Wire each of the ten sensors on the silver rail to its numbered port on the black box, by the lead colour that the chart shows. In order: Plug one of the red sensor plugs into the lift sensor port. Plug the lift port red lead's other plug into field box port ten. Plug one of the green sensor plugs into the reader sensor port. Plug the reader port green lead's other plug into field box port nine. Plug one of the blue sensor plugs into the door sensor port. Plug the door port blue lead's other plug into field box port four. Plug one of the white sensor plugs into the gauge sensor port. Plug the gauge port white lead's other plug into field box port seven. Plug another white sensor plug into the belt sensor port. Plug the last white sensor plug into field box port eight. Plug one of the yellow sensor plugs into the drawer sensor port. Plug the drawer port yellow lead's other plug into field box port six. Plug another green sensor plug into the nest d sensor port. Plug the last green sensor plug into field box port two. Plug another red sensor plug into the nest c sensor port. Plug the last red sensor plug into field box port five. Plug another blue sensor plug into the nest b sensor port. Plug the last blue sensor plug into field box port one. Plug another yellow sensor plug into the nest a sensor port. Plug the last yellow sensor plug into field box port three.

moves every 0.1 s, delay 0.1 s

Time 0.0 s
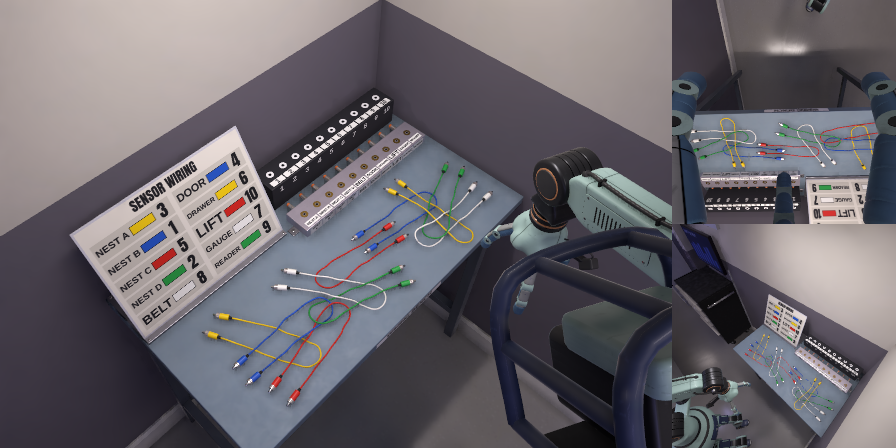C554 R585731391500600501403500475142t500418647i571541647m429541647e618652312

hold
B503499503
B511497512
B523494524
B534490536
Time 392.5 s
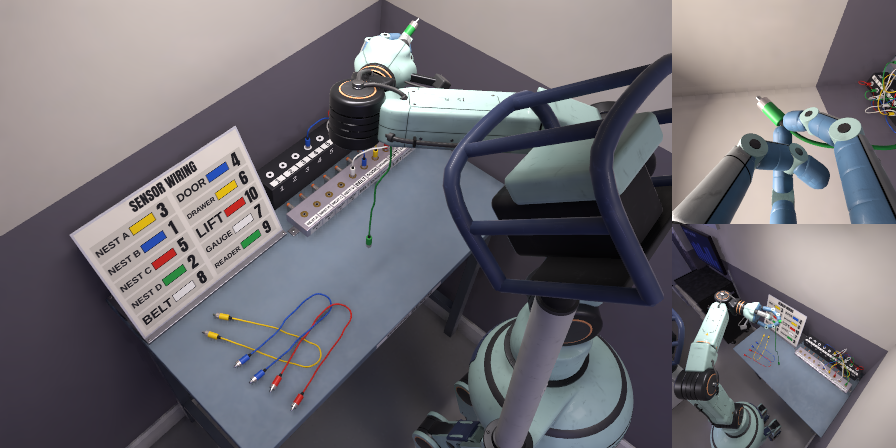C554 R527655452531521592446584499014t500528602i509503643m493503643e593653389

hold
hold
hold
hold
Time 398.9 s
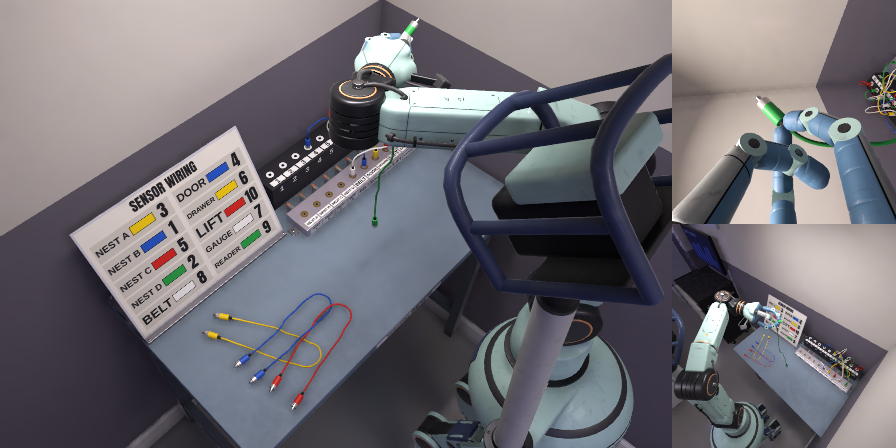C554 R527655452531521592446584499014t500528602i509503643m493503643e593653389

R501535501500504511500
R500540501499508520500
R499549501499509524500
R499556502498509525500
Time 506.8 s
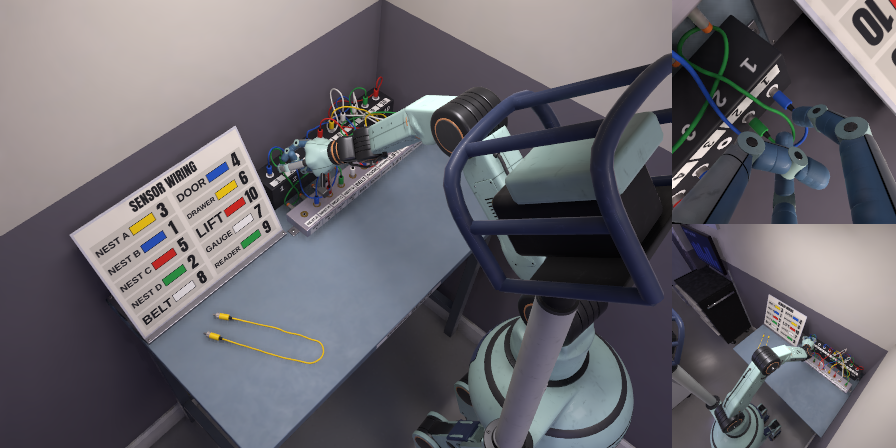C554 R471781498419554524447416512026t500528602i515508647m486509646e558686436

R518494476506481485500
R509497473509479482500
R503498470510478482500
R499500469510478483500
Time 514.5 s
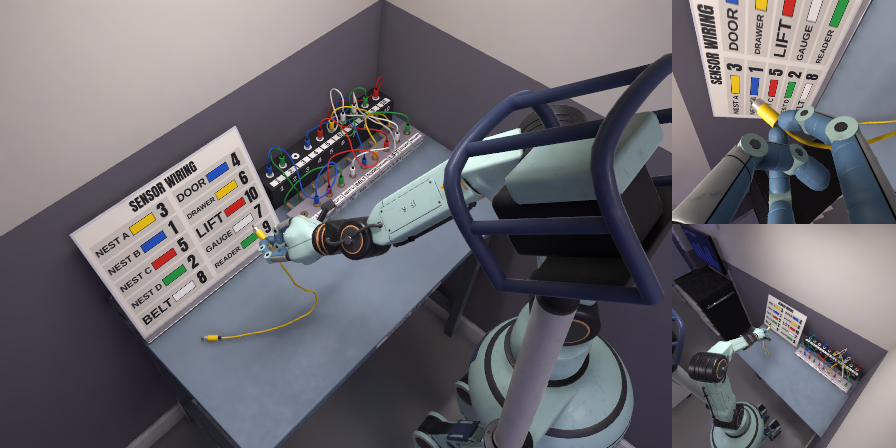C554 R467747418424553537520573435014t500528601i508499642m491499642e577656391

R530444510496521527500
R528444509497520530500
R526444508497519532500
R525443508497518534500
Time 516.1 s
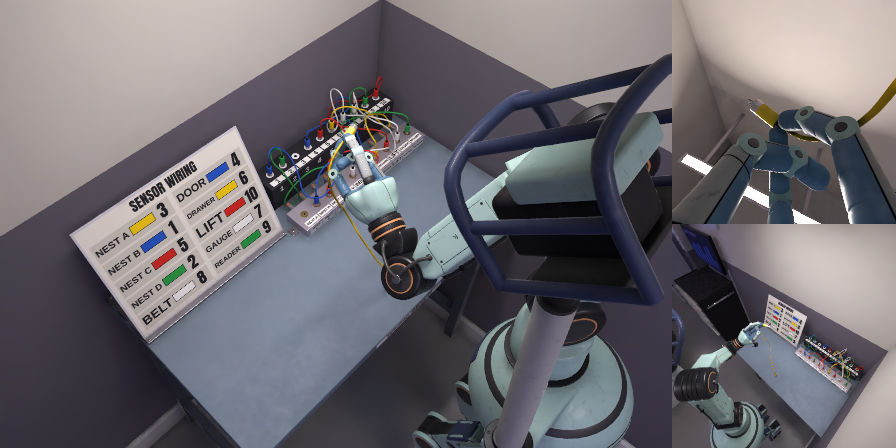C554 R504690426457463582424466445014t500528601i508498642m491499642e593652388

R499560511492497502500
R495558515491499503500
R491555519488500504500
R489552524485501507500
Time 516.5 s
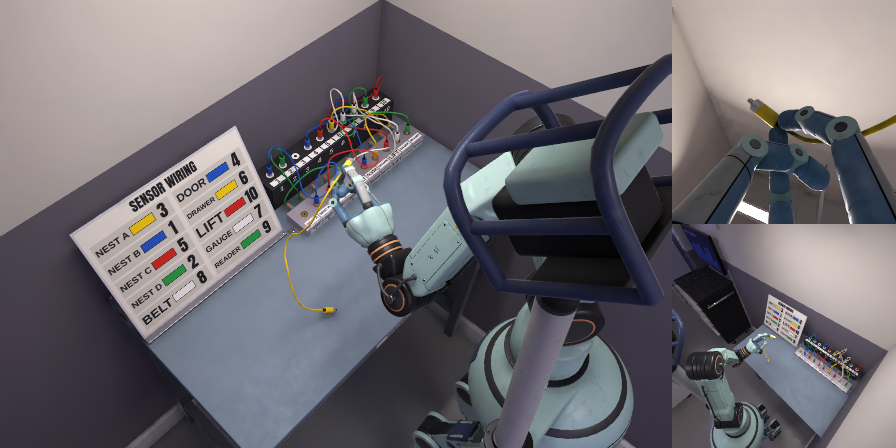C554 R502716432454472584428456446014t500528601i508498642m491499641e575657387

R487549528480501510500
R485546531476501513500
R484543535472502516500
R482541538470503518500
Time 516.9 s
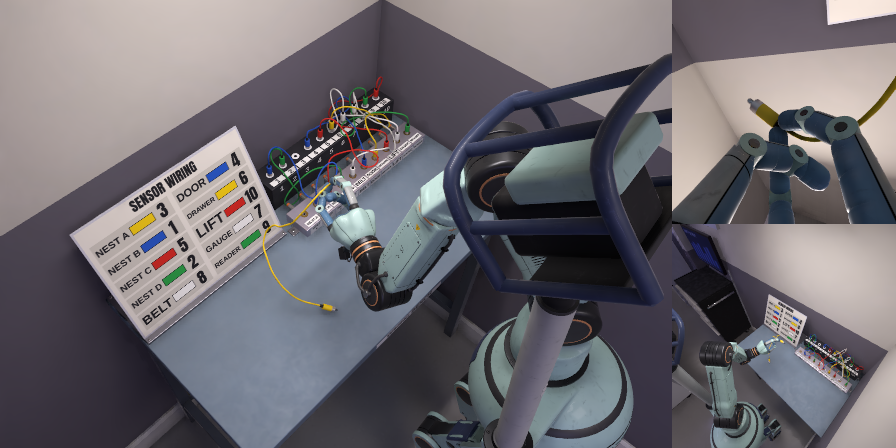C554 R496738445459492591437430465014t500528601i508498642m491499641e559664390

R482540539471504515500
R481541539472504511500
R482542536473504509500
R484543533474504509500
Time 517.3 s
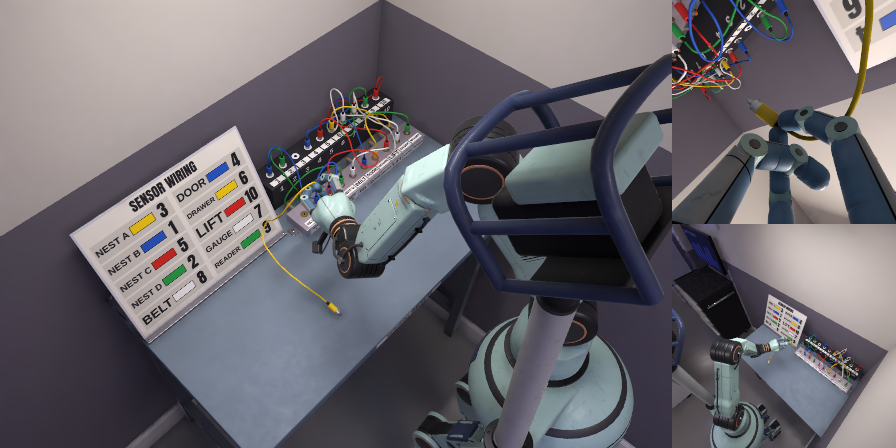C554 R488757462464522591453412503014t500528601i508498642m491499641e555668398

R486544529473504510500
R487544526473504510500
R489540522476505509500
R491535518479505509500
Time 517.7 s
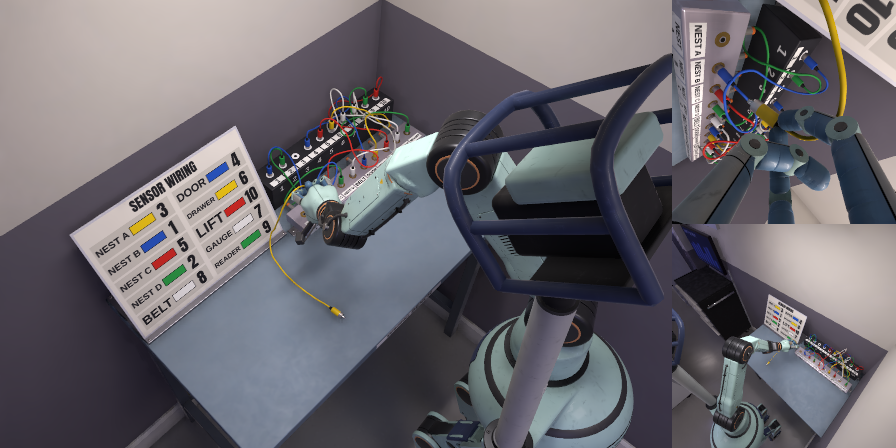C554 R482778474466550579467414540014t500528601i508498642m491499641e550673407

R493527514485504507500
R495522510490502503500
R497514506495501501500
R498507504
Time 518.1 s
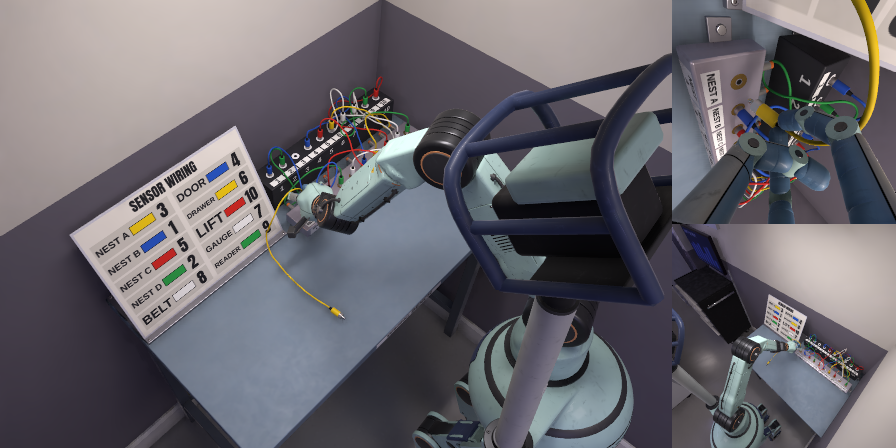C554 R480790480466563570476422558014t500528601i508498642m491499641e547679414

R499503501
hold
hold
hold
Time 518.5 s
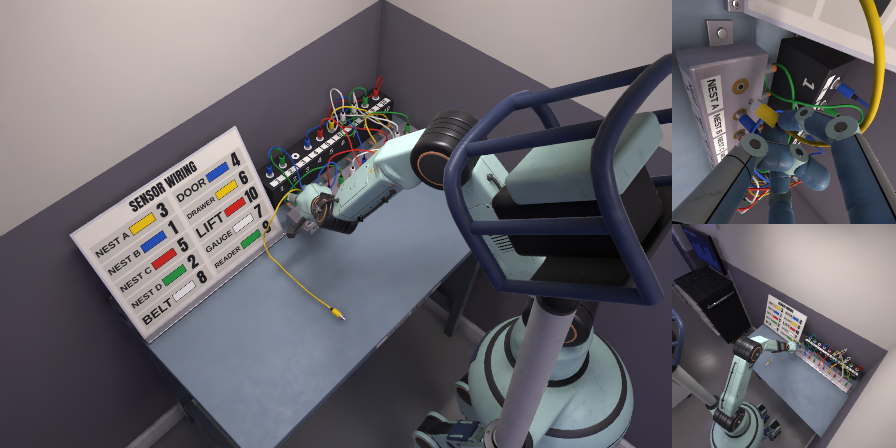C554 R479791480465563570477422558014t500528601i508498642m491499641e546681415

hold
hold
Ri491501498m509501498
Rt500500501i482496488m518496488
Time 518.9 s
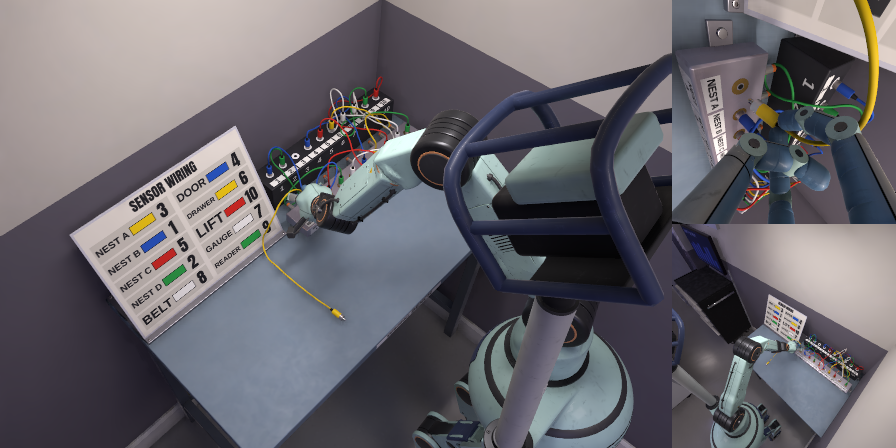C554 R479791480465563570477422558014t500528601i508498642m491499642e546681415

hold
hold
Ri483498489
Rt500500498m517498489
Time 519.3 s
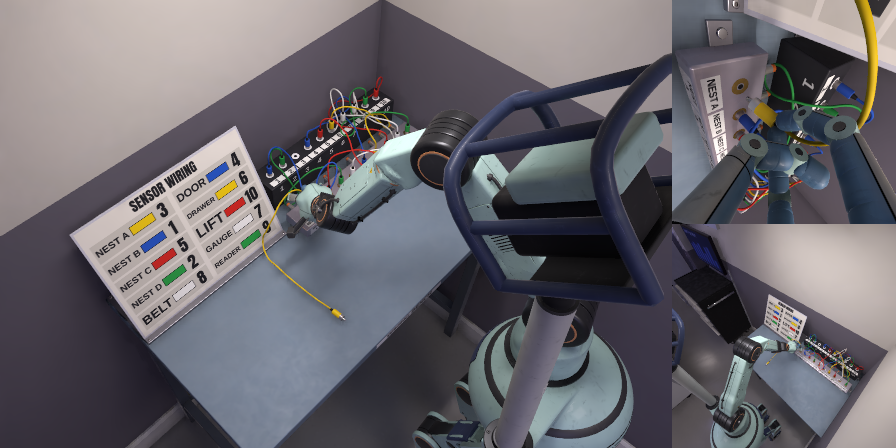C554 R479791480465563570477422558014t500528602i507496641m492497641e546681415

hold
hold
hold
hold
R500503500503500501500
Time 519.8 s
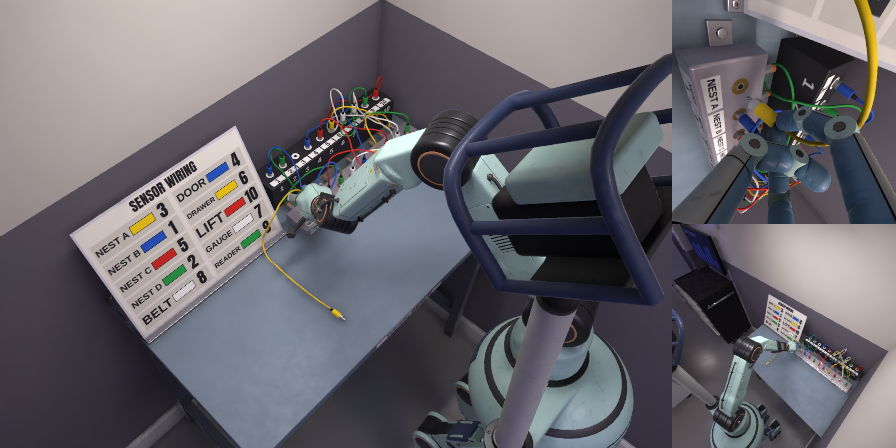C554 R479791480465563570477422558014t500528600i507496641m492497641e546681415

R500506500506500502500
R500508500507500502500
R500508499508500503500
R500507499507500503500
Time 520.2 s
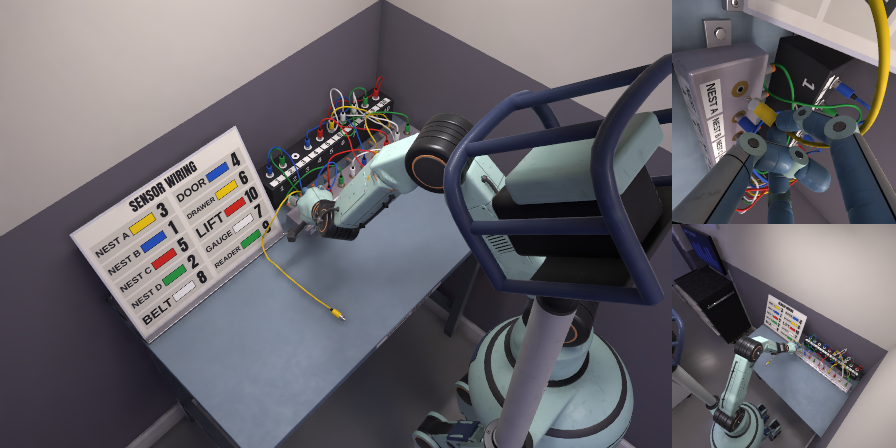C554 R479793480464557574478418553014t500528600i507496641m492497641e543683415

R500505499505500502500
R500503500
R500501500501500500500
hold
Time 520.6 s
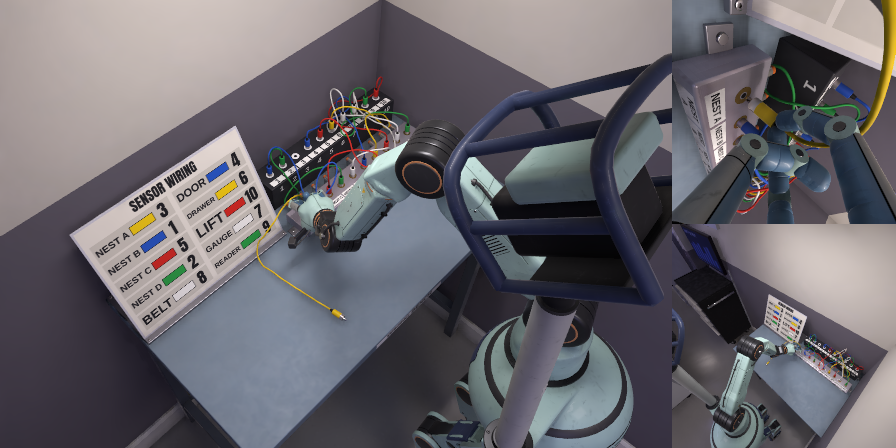C554 R479795480463550578481414547014t500528600i507496641m492497641e540687416

hold
R500502500
R501503500
R501504500
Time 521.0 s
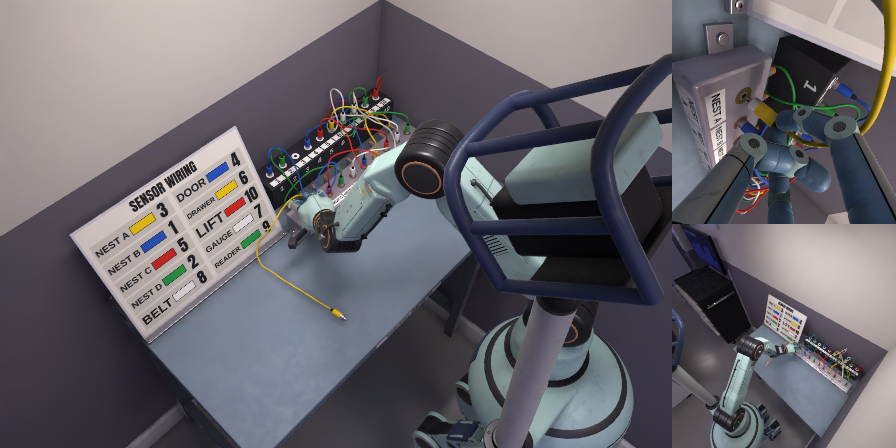C554 R479795480463550578481413546014t500528600i507496641m492497641e540687416

R500503500
R500502500
hold
hold
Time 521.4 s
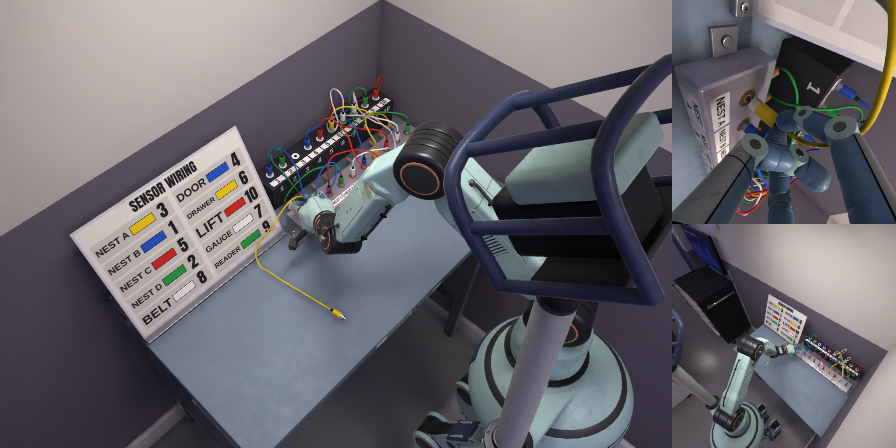C554 R479796480463550578481413546014t500528600i507497641m492497641e540688416

hold
hold
hold
hold
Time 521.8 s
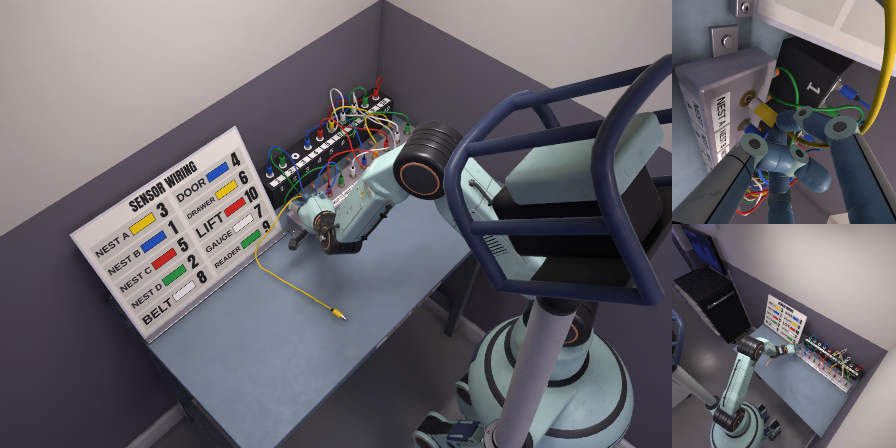C554 R479796480462550578481413546014t500528600i507497641m492497641e540688416

hold
hold
hold
hold
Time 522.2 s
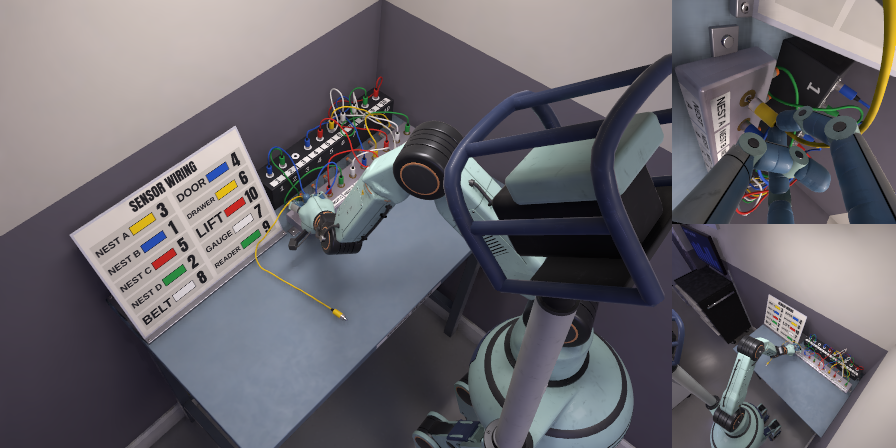C554 R479796480462550578481413546014t500528600i507497641m492497641e540688416

hold
hold
R500503500
R500505500
